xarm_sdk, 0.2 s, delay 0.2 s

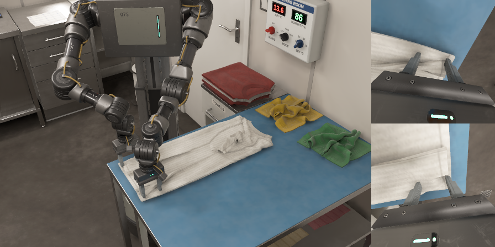R 459 -54 840, 0 0 -100, 56 -83 0, 60. L 642 65 842, 0 0 -100, 55 -83 0, 60. Base. Camera 1753 306 1959, -81 -7 -58, -5 100 -4
right.set_servo_cartesian([459.3, -53.9, 840.0, -179.9, 0.0, 33.7])
right.set_gripper_position(467)
left.set_servo_cartesian([641.6, 64.9, 841.5, 179.8, 0.2, 33.5])
left.set_gripper_position(465)
base.move(0.0, 0.0, 0.0)

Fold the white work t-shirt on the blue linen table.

right.set_servo_cartesian([459.1, -53.8, 834.9, -179.9, 0.0, 33.7])
left.set_servo_cartesian([641.7, 66.0, 835.1, 179.8, 0.1, 33.5])
base.move(0.1, 0.0, 0.0)
